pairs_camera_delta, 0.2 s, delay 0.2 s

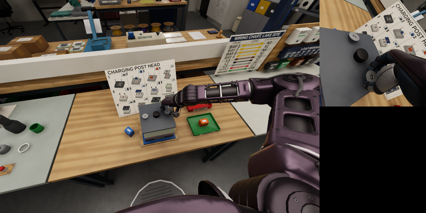R 37 29 604, 1 63 78, -74 -51 43, 23, tips 12 22 104, 20 55 106, 5 58 105, -9 34 53, -18 33 48. Base. Head -13 52. Camera 650, 0 -62 -78

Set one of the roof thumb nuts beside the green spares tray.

position x=+2 y=-3 z=-2 rotation rx=+0.0 ry=-18.1 rz=-22.4 grip=-15 thumb thumb_x=+1 thumb_y=+11 thumb_z=-3 index index_x=-1 index_y=-7 index_z=-2 middle middle_x=+0 middle_y=-7 middle_z=-2 ring ring_x=+0 ring_y=+0 ring_z=-3 little little_x=+0 little_y=+0 little_z=-3 | base forward=+0 left=+0 turn_left=+0.0
